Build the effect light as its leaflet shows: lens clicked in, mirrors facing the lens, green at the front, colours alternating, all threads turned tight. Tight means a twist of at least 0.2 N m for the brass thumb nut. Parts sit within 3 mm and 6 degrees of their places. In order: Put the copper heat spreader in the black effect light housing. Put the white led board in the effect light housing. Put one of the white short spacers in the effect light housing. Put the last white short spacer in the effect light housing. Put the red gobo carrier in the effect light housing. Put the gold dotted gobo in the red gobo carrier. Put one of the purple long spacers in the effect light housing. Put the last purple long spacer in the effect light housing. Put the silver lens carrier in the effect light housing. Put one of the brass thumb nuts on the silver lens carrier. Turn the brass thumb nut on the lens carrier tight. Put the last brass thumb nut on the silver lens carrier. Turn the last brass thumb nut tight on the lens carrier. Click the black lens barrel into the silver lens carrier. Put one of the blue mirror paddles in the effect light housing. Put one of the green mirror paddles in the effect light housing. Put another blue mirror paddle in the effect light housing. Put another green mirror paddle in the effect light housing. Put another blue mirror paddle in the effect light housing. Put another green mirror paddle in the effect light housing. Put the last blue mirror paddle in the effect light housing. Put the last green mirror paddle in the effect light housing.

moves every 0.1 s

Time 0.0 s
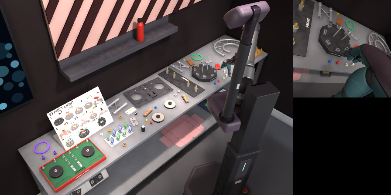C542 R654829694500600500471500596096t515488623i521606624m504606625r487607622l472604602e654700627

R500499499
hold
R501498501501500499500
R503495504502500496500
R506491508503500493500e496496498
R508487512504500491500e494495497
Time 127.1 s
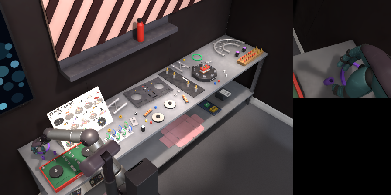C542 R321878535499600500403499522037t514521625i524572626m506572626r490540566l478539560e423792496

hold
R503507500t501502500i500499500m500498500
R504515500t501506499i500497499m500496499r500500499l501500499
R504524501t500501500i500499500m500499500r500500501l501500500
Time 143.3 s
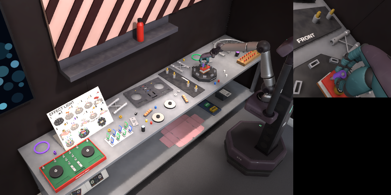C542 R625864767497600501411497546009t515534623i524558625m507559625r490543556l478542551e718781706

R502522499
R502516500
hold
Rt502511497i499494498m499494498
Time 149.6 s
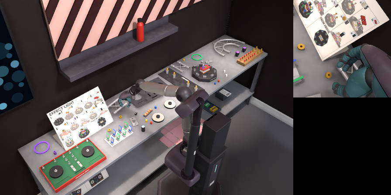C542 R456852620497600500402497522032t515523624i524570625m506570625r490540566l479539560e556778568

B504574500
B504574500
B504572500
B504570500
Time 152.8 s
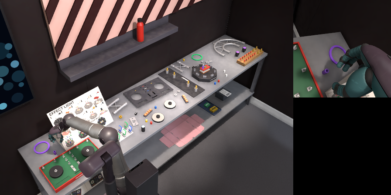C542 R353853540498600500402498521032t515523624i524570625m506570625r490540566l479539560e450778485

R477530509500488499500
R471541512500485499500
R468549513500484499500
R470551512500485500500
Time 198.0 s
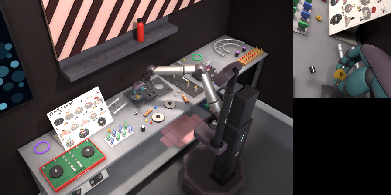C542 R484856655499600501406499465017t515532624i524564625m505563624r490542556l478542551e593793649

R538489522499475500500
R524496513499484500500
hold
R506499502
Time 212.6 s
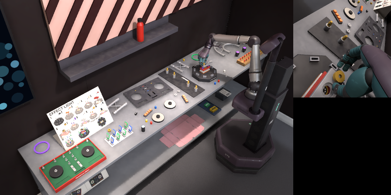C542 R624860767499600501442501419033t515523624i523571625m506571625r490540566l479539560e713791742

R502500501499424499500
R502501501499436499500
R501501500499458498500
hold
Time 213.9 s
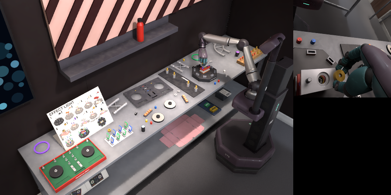C542 R625860767500600500505500400021t515528625i524564626m506564625r490540566l479539560e697805753

R501500499500504500500t502519492i499496497m500496496r500500497l501500497
R501499499500523500500t502519493r500500497l501500497
R501499498500544501500t502520494i499491498m499492498r500500497l501501497
R501498498500562501500t502520494r500500497l501500498
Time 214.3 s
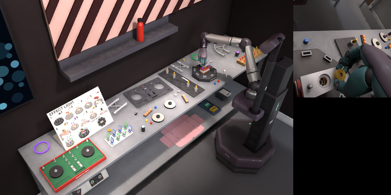C542 R625860767500600500479500402018t515530624i524563624m506563624r490540562l479540556e701803752

R501498498500571501500r500500497l500500498
R500499499499576501500i499493498r500500497l500500498
R500499499499577501500m500493497l500500498
R500499499500577501500r500501497l500501498
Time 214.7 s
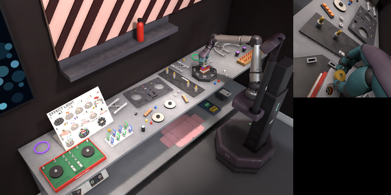C542 R625860767501600500416501446017t515530624i524562624m506563624r490540559l479540553e715789738

R501499499500577501500
R501499500500572501500
R501499500500567501500t503521493r499501499l500501499
R501499500501561501500
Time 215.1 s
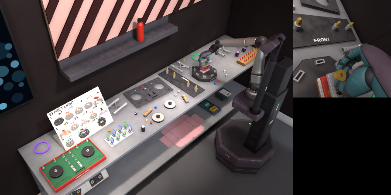C542 R625861767502600499402502519017t514530624i524562624m506563624r490541557l478541552e716778716

R501499500501555501500
R501498500501550502500t504520493m500492497r500502499
R501498500501547502500
R501498500501547501500e487499478
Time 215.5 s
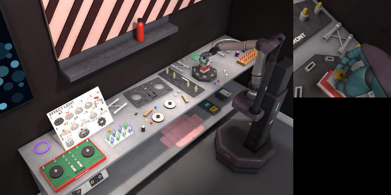C542 R625861767501600499426501567017t514531624i524563625m506564624r490543556l478541551e713775703

R500499500501548501500
R500498500501550500500e478502490
R501498500502555500500
R501498501502561500500
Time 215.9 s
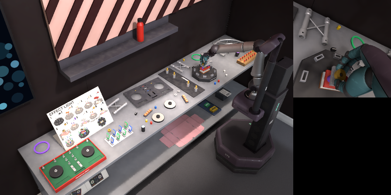C542 R625861766500600498471502596017t515532624i524563625m506564624r490543556l478541551e708775699

R501498501502568500500
R501498501502572500500
R501498501501575499500
R501498501501577499500
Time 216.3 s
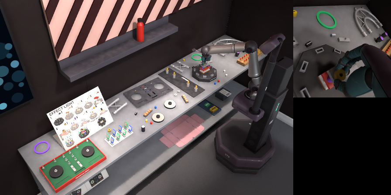C542 R624860767499600499545501589017t515531624i524563625m506564624r490543556l478541551e693779703

R502498500500577499500
R502498500500576499500
R502498500500560499500
R502498499500538499500
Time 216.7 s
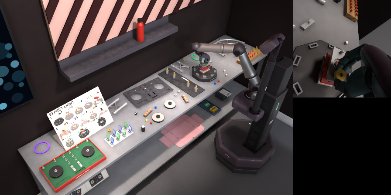C542 R624860767499600500594501535017t515531624i524563625m506564624r490543556l478541551e675789709

hold
Rt503515496i498494498m499492497
Rt502514496m499493497
Rt502516495i498493498m500492497
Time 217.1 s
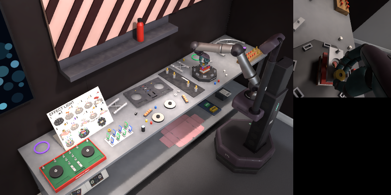C542 R624860767499600501597500525018t516530624i523563625m506563624r490543556l478541551e672791711

hold
Rt500508498i500497499m500497499
Rt500499500i500501500m499500500
Rt500497500i500503500m499503500
Rt500496500i500505500m500505500
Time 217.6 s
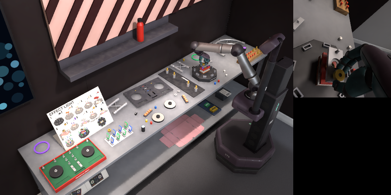C542 R625860767500600500597500525023t516528624i523565625m506565624r490543556l478541551e672791711

R501499500500484500500t499494500i500506500m500506500r500499502l500499502
R501500501500462500500r500500504l500499503
R502499500500442500500t499497500m500502501r500499503
R502499500500431500500r500498506l501499505
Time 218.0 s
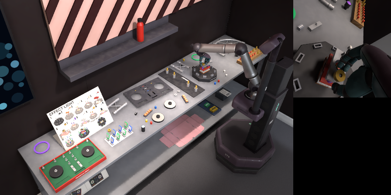C542 R625860767499600500580501560033t515523624i523571625m506570625r490542559l478540554e678787708

R501499499501426500500
R501499499501424500500r500500503l501499504
R501499498501424500500r500500502l500500502
R501499498501424500500r500500502
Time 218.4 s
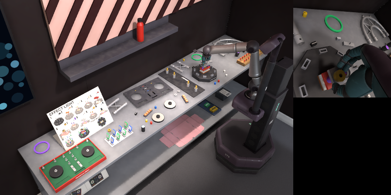C542 R625861767500600498512502599033t515523624i523571625m506570625r490541564l479539559e696778701

R501499498501429501500l500500501
R501498499502437501500
R502498500502445502500e530495500
R502498501502450502500
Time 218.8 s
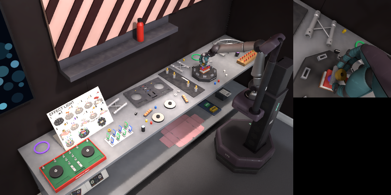C542 R625861766501600499447502585033t515523624i523571625m506570625r490541565l478539559e709775699

R502498502501454502500
R501497502501455502500
R501497502501456501500
R500498502501453502500
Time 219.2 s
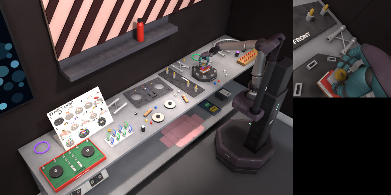C542 R625861766501600500413501550033t515523624i523571625m506570625r490541565l478539559e713775702

R500498501500450502500e507507537
R500498501499445502500
R500497501499438502500
R500497501499431502500
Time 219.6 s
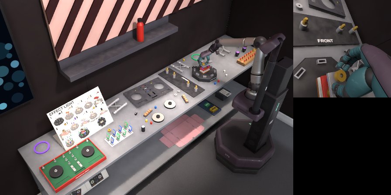C542 R625861767501600501400501492033t515523624i523571625m506570625r490541565l478539559e714778715

R501498501499427502500
R502499501499425501500
R502499501499425501500
R502500501499424500500
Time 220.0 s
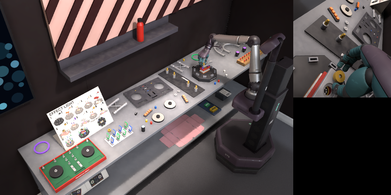C542 R624860766499600501437500423033t515523624i523571625m506570625r490541565l478539559e710788737

R502500501499424499500
R502501501499433499500
R502500501499454499500
R502500500
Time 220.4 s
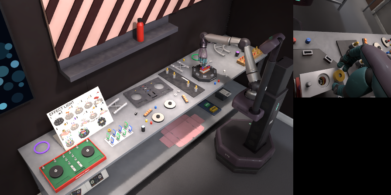C542 R625860767499600500498500400033t515523624i523571625m506570625r490541565l478539559e698801749

hold
hold
hold
hold
Rt500510500i500492500m501490500
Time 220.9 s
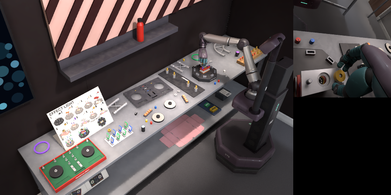C542 R625860767499600500503500400033t515523624i523571625m506570625r490541565l478539559e696802750

Rt500512500i500489500m501488500
Rt500511500i500489500m500494500
Rt500499499i500496500
Rt500506498i500500499m499495498
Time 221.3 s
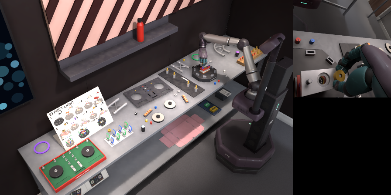C542 R625860767499600500503500400019t515528625i524562626m506564626r490541565l478539559e696802750

R500500500500504500500t501515495i499496498m500491496r500500498l501500498
R500499500500523500500t501518495i499495498m500490496r500500497
R501499499500545500500i499494498l501500497
R501499499500562500500r500500497
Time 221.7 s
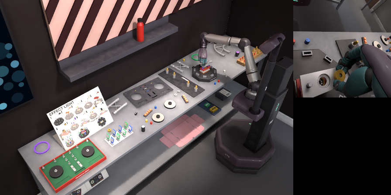C542 R625861767500600500484500401018t515530624i524562625m507563626r490541563l479539557e699800748

R501499499500571500500t501517495r500500497l501500498
R501499499500575500500t502519494i499493498m499489496l500500498
R501499499500576501500t502522493i499492498r500500497l500500498
R501499500500576501500t502523492m499488495l500500498
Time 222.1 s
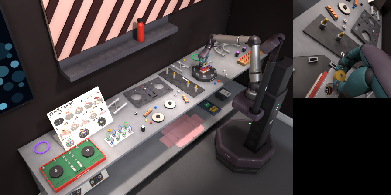C542 R625861767501600500420501441017t515529624i524561625m506562626r490540560l479539555e712786734

R501499500500575501500r500501497l500501498
R502499500500570501500t503523492l500501498
R502499500501564501500
R502499499501558501500i498492497r499501499l500501499
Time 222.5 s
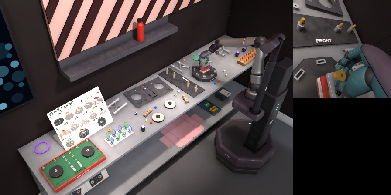C542 R625861767501600499401501513016t514530624i524561625m506562626r490541557l479540552e714777713

R501499499501552501500
R501499499501548501500
R501499499501546501500t504521493r500501499l500501499e490497473
R501499499501546500500
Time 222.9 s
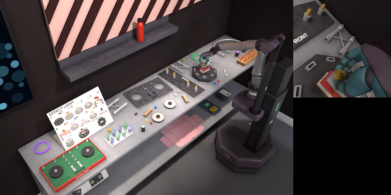C542 R625861767500600499422501563016t514531624i524562625m506562626r490542557l478541552e712775702

R501498499501547500500e483500484
R501498499501549500500
R500498500501555500500
R500498500501564500500
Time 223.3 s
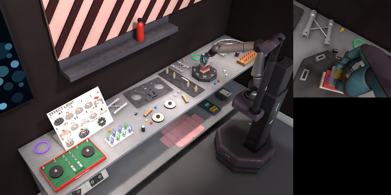C542 R625861767499600498464502593016t515531624i524562625m506563626r490543556l478542551e707775698

R500498500501571499500
R501498500502575499500
R501498500502576498500
R501498500501576498500
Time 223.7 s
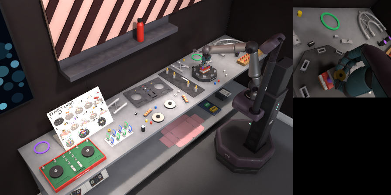C542 R625861767498600499539502592016t515531624i524562625m506562626r490543556l478542551e691779701

R501498499500576498500
R501498499500576499500
R501498499500560499500
R501498499500538498500
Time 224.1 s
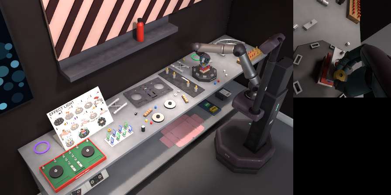C542 R625861767499600500593501537016t515531624i524562625m506562626r490543556l478542551e673789707

hold
Ri498490497
hold
hold
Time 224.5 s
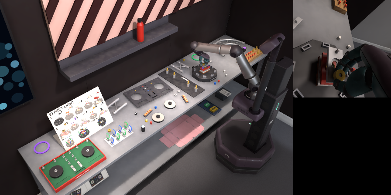C542 R625861767500600500598500522016t516531624i524562625m506562626r490543556l478542551e670792709

Rt502519494i498491497m500490496
Rt501509498i499496499m500495498
Rt500499500i500501500m500501500
R501498500500496501500t500498500i500503500m500503500
R501499500500477501500t500496500i500505500m500504500
R501499500500455501500t500493500i500508500m500508500r500498502l500499501
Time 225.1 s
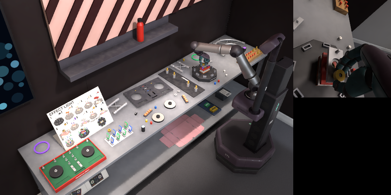C542 R625860767500600500596500527022t515528624i524565625m506565626r490543556l478542551e671791708

R502499499500437500500t500494500i500506500m500508499r500498506l501498505
R502499499500429500500t500497500m500504499r500500505l500499504
R501499499501425500500r500500503l501499505
R501500499501424500500r500500502l501499504
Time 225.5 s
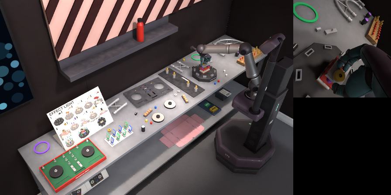C542 R625861767499600499556501583034t515522625i524571625m506572625r490541561l478540556e686782702

R501500499501423500500r500500502
R501499498501424500500r500500502l500500502
R502499498502431501500r500500502
R502499499502439501500r500500502l500500501
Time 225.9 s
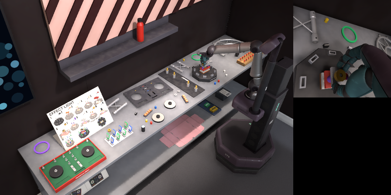C542 R625861767501600498479502598034t515523625i524571625m506572625r490541564l478539559e703776698

R502498499502446501500e529496503
R501498501501451501500r500499501
R502498502501455501500r500499501
R501498502501457502500e512501517
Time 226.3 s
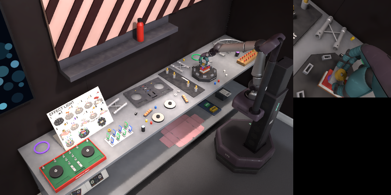C542 R625861766502600499430502572034t515523625i524571625m506572625r490540565l478539559e711775700

R501498501501457502500
R501498502500454502500
R500498501500451502500
R500498501499445502500
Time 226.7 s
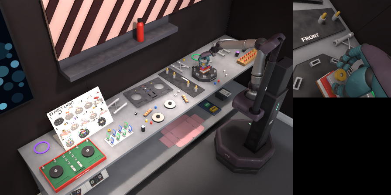C542 R625861767502600500405501531034t515523625i524571625m506572625r490540566l479539559e713776707

R500498500499437502500
R501498500499431501500
R501499500499426501500
R502499501499424501500
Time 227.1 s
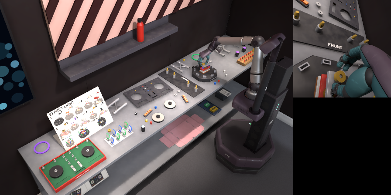C542 R624861766501600501407501462034t515523625i524571625m506572625r490540566l479539559e712782725

R502500501499424501500
R502500501499424500500
R502500501499424499500
R502501501499434499500
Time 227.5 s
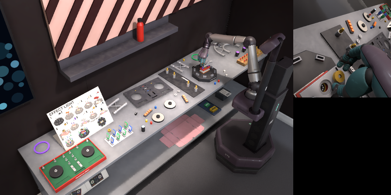C542 R624860767499600501465501406034t515523625i524571625m506572625r490540566l479539559e703795744

R502501501499456498500
hold
hold
R502500500500497499500
